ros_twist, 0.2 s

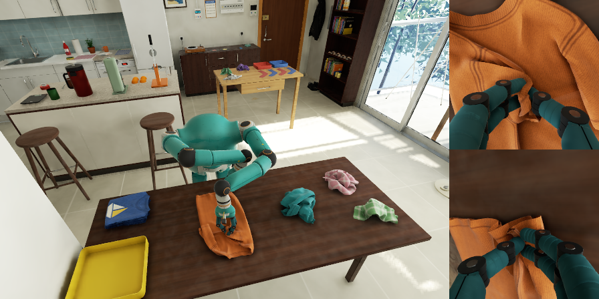R 359 48 34, 0 -42 -91, 0 91 -42, 0, tips 0 -8 146, 12 3 147, -12 2 148. L 626 -12 36, 21 1 -98, -29 -95 -7, 0, tips 0 8 147, 12 -6 148, -12 -8 147. Base. Camera 1272 -115 959, -81 14 -58, 20 98 -5

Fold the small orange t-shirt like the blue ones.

right_twist: {linear: {x: 0.003, y: 0.032, z: 0.045}, angular: {x: 0.19, y: -0.02, z: 0.00}}
right_gripper: {position: 0.000}
right_thumb: {thumb_x: 0.000, thumb_y: 0.000, thumb_z: 0.000}
right_index: {index_x: 0.000, index_y: 0.000, index_z: 0.000}
right_middle: {middle_x: 0.000, middle_y: 0.000, middle_z: 0.000}
left_twist: {linear: {x: 0.007, y: 0.038, z: 0.069}, angular: {x: -0.04, y: 0.00, z: 0.17}}
left_gripper: {position: 0.000}
left_thumb: {thumb_x: 0.000, thumb_y: 0.000, thumb_z: 0.000}
left_index: {index_x: 0.000, index_y: 0.000, index_z: 0.000}
left_middle: {middle_x: 0.000, middle_y: 0.000, middle_z: 0.000}
cmd_vel: {linear: {x: 0.000, y: 0.000}, angular: {z: 0.00}}
